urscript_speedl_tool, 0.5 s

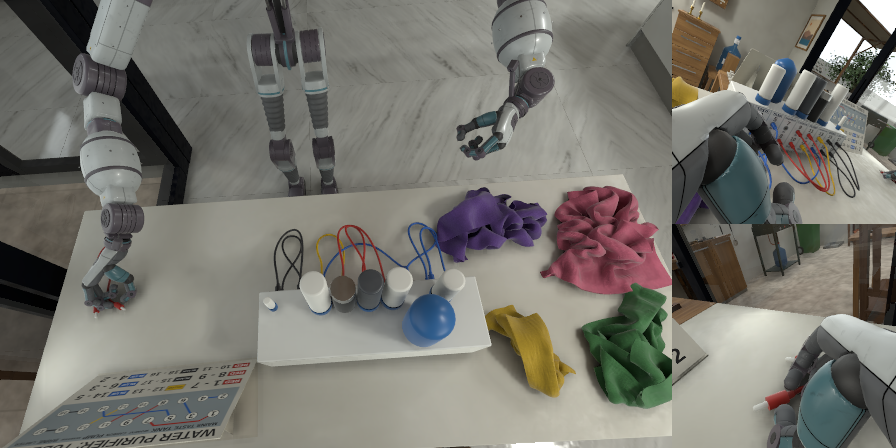R -666 969 223, 25 72 -64, -93 0 -37, 9, tips 24 38 133, 26 80 135, 8 54 96. L 291 780 598, -89 43 -13, -5 18 98, 12, tips 24 -35 133, 26 -81 135, 8 -55 93. Base. Camera 970, -5 90 43, 100 5 0

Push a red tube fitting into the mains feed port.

speedl(in_tool([0.000, 0.000, 0.000, 0.00, 0.00, 0.00]), a=5) # right
rq_move(236) # right
set_thumb([0.000, 0.000, 0.000]) # right
set_index([0.001, -0.002, 0.000]) # right
set_middle([0.001, 0.001, -0.007]) # right
speedl(in_tool([0.000, 0.000, 0.000, 0.00, 0.00, 0.00]), a=5) # left
rq_move(228) # left
set_thumb([0.000, 0.000, 0.000]) # left
set_index([0.000, 0.000, 0.000]) # left
set_middle([0.000, 0.000, 0.000]) # left
set_base([0.000, 0.000, 0.000])
